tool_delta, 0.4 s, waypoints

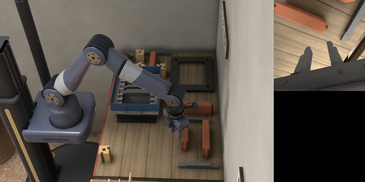R 56 1346 1121, 0 100 0, 55 1 -84, 36. Base. Camera 1465, -6 69 72, 100 8 0

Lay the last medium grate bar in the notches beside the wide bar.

R491576528499500560500 B500500500
